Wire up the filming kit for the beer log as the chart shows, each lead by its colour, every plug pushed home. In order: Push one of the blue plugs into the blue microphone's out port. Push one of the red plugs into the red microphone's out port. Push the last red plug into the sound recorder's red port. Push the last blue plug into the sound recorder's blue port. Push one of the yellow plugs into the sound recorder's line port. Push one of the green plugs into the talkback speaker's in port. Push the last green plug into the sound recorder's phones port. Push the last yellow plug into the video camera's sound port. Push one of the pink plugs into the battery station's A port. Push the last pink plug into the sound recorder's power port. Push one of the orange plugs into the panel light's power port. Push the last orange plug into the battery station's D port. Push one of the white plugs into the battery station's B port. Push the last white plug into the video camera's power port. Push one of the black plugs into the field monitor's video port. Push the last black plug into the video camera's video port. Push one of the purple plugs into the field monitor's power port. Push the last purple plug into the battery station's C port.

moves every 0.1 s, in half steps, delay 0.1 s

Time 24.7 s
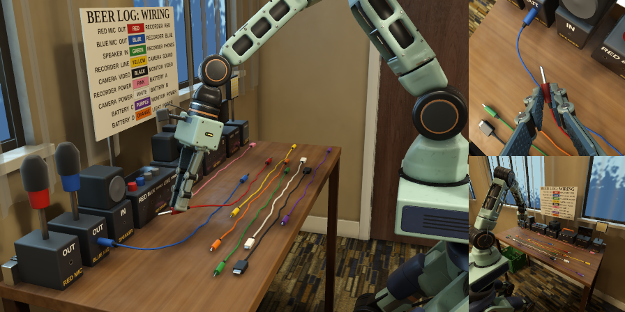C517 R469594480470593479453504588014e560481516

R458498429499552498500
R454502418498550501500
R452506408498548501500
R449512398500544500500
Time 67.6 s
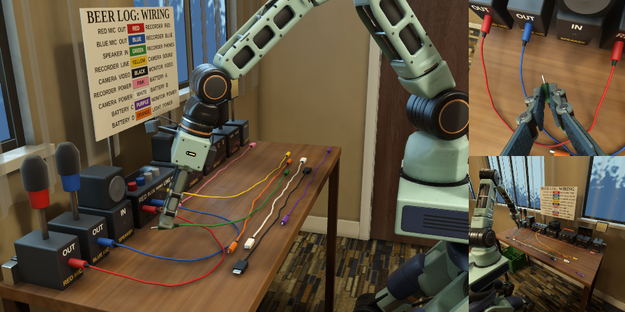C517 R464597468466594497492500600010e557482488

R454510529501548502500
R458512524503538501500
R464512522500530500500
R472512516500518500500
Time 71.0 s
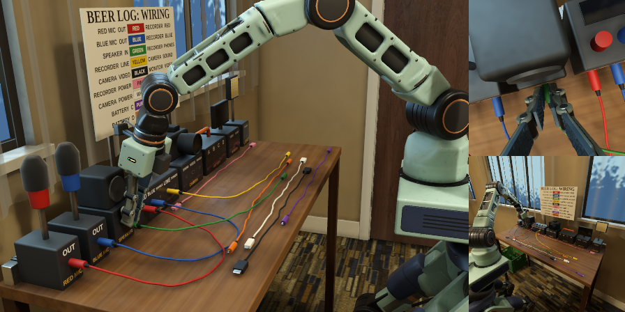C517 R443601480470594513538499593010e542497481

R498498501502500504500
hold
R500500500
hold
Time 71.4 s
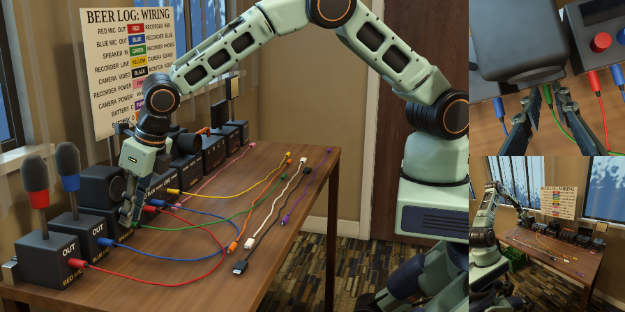C517 R443600480468594514538499593022e543496480

hold
R506492499500504500500
R514480498500508500500
R530466503500514500500
R547460515501520502500
R564460536501530502500
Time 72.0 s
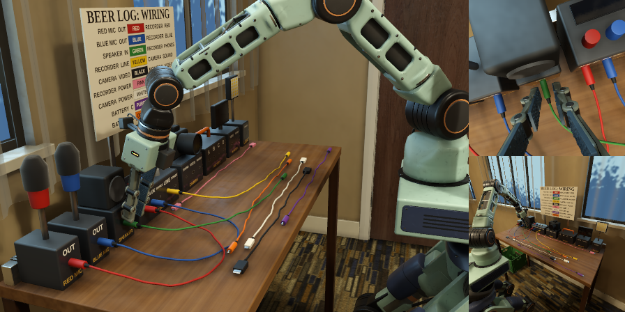C517 R447596480469594515543499590022e546493479

R573468556500538500500
R578480576499542498500
R582490587501542497500
R584494593502544499500
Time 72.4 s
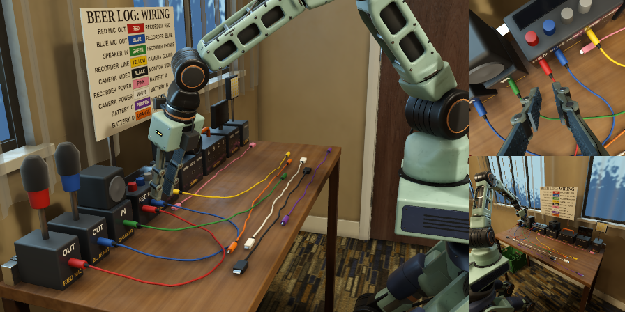C517 R462590492473593523565501576022e558483479

R582494589500544500500
R585494595501544497500
R587496598501546497500
R586502596501546497500
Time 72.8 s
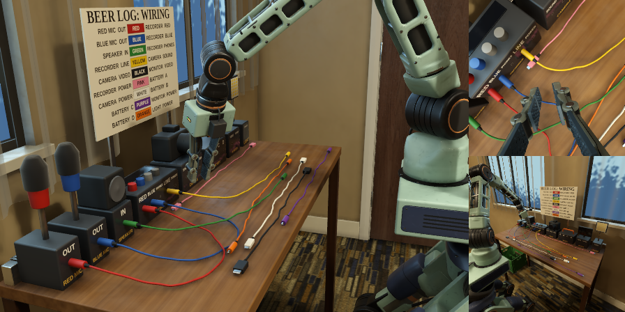C517 R481588512481593530586501551022e567477483

R587506594501544497500
R584510593502542499500
R581514592502540499500
R583516591500540500500
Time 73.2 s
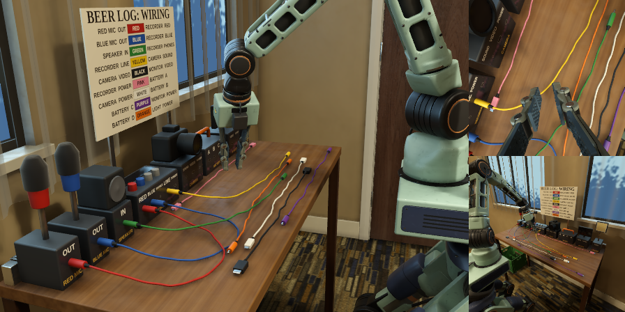C517 R500590533493594534598501519022e572473487

R582516589500540500500
R584516593502540499500
R581516592501540497500
R574516580499534498500
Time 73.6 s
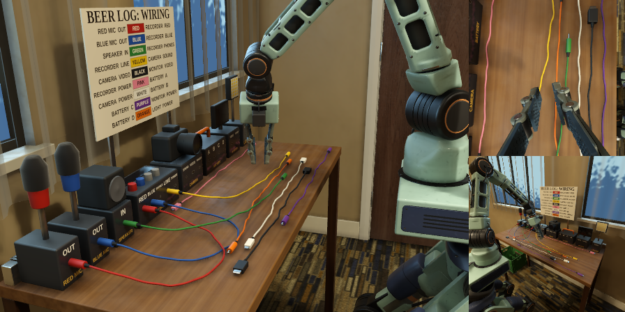C517 R518593553503594535599501489022e573472492

R560514566500528500500
R542508546502520499500
R525504526502512499500
R511502510
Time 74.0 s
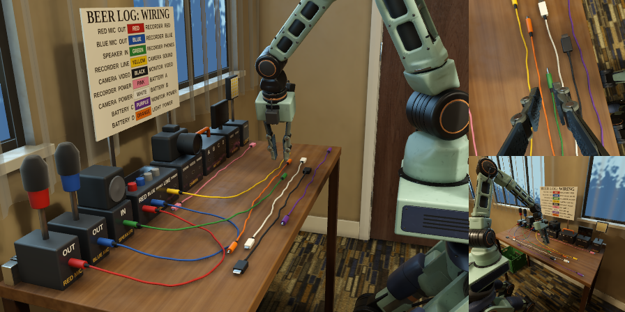C517 R531596567511594533595500467022e570473497

hold
hold
hold
R500514504500502500496
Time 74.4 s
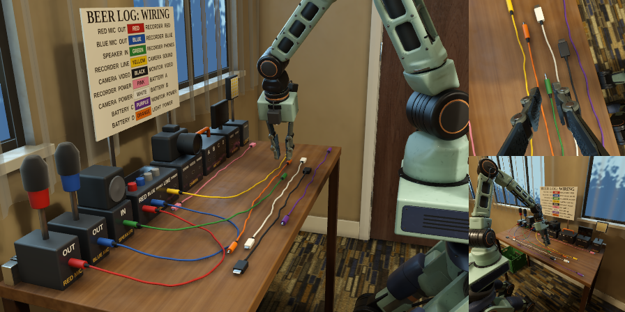C517 R533597568512594533594500465022e570474498

R500532509500504500500
R499550512500504500500
R501558511500504500500
R502552508
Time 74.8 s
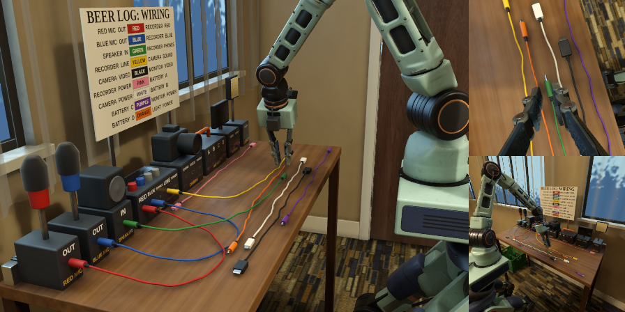C517 R533603570513594533593500463018e563477499

R501538502
R502520499
hold
R500500500
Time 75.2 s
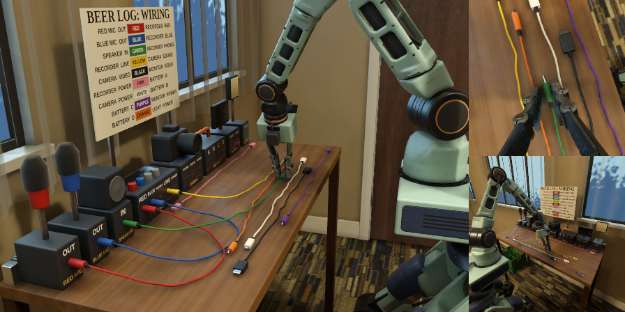C517 R533612571513594533593500462018e557481501

R500498500500500500482
hold
R500500500
hold
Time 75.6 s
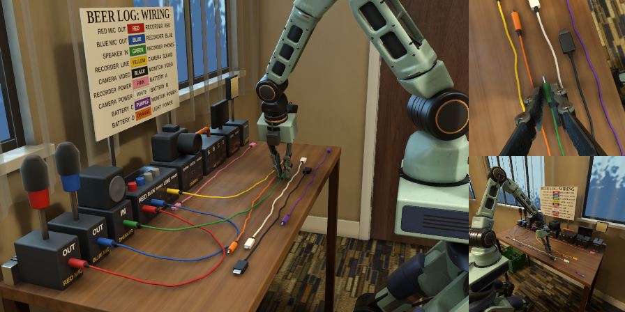C517 R533611571513594533593500462012e557481501

hold
hold
hold
hold
R495490503500496500500
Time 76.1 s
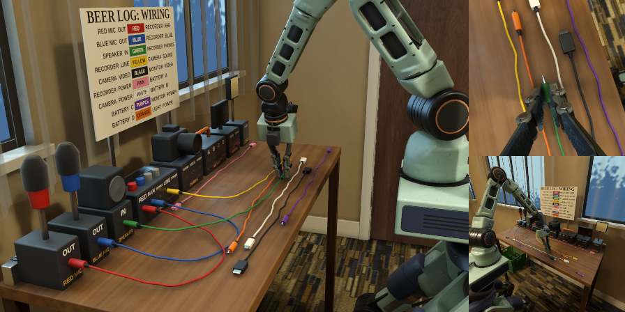C517 R533611571513594533593500462011e557481501

R487478504500490500500
R474464506500482500500
R460452504500472500500
R443446496499460498500
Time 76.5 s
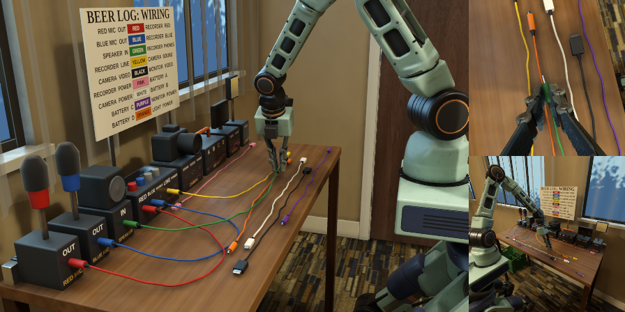C517 R529606572510594534596500472011e560479501

R432448488499450498500
R420460476500442500500
R412472464500438500500
R410484454500438500500
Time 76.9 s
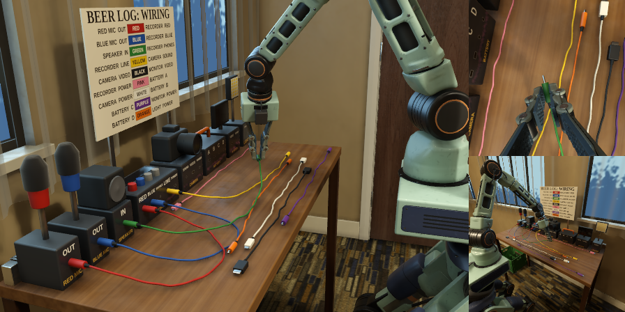C517 R513595568496594535599499512011e567475501

R410490445498438501500
R418494435498442501500
R424498425498448501500
R429504412498452501500
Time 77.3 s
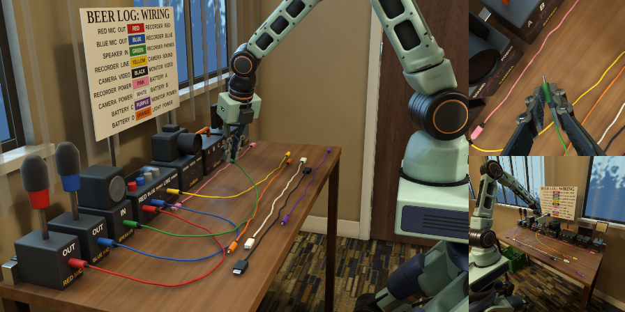C517 R494593555482594530584499554011e568475503

R433508397498456501500
R439512385498460501500
R441514382498462501500
R441518391498462501500
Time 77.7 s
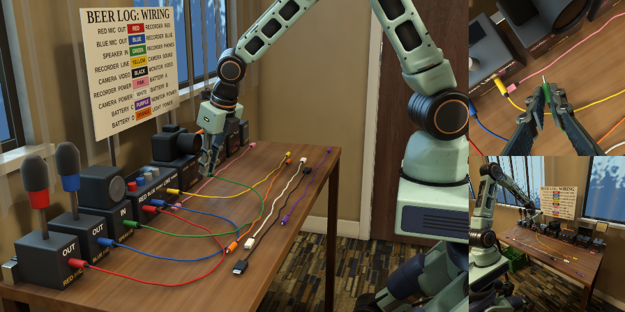C517 R480595532474594522562499579011e565476500

R440518407498466501500
R448520432498472501500
R456518454499480503500
R467514478499486503500
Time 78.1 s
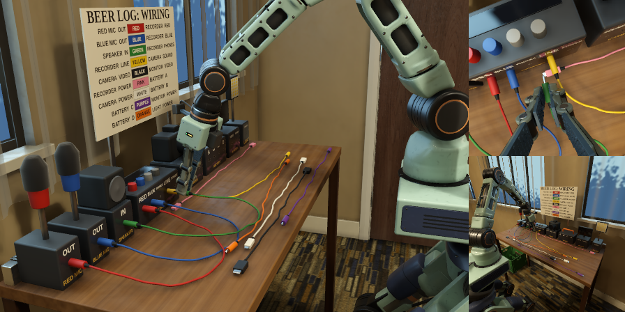C517 R467599514469594515541499591011e558480497

R480510494500492500500
R490506502
hold
hold
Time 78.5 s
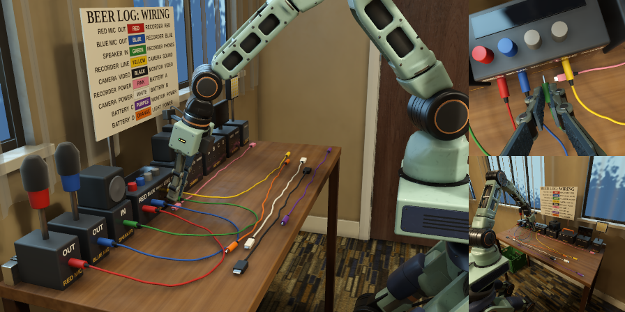C517 R463601512468594513537499593011e555483497

hold
hold
R497500504500498500500
R494500507
R494500510
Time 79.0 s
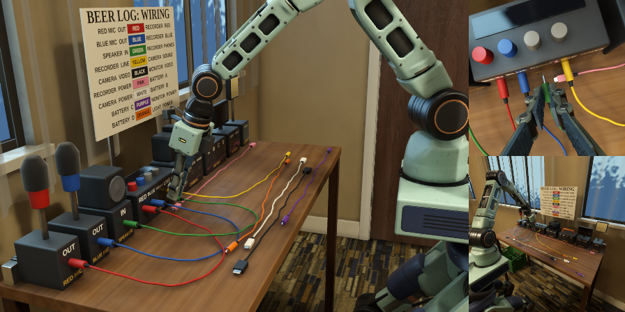C517 R463601513468594513536499593011e555483498

R493500508500498500500
R491500504
R488500503
R488500503
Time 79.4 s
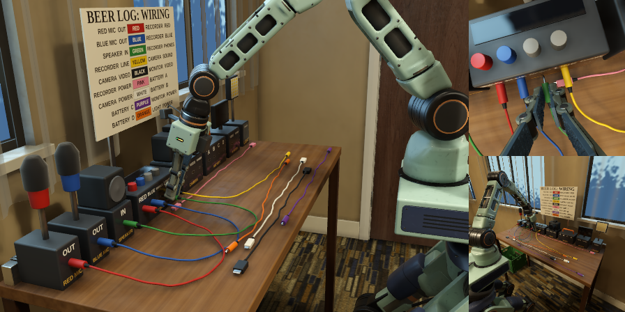C517 R461601514468594512535499594011e553484499

R490500502
R489500505
R487500506
R485500505
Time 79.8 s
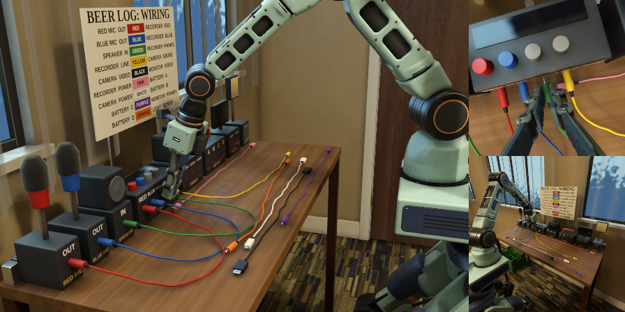C517 R459601515469594512535499594011e552485500

R485500505
R483500506
R479500508
R476500509500500504500
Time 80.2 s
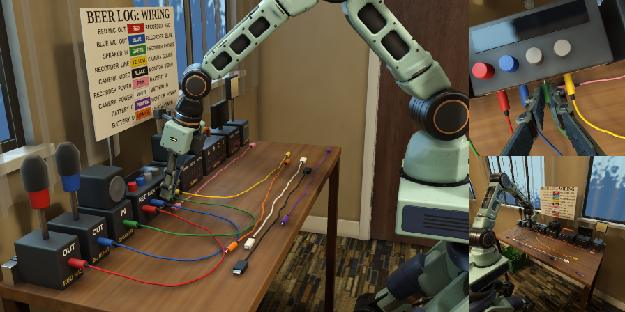C517 R458601515470595512535499594011e551486500

R476498509
R476498509
R472498511
R498500501502500504500
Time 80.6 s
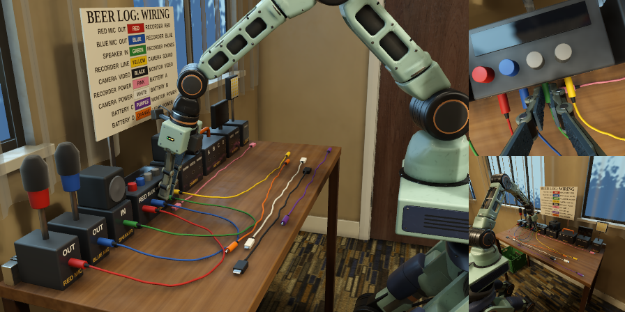C517 R457601516471595511535499594011e549487501

hold
hold
hold
hold
hold
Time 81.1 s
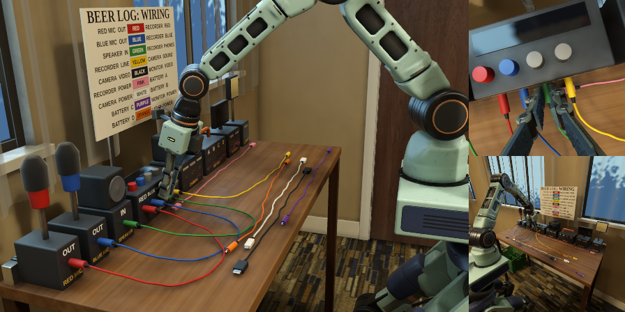C517 R457601516470595512535499594011e550487501

R498498501500500504511
hold
hold
R500500500
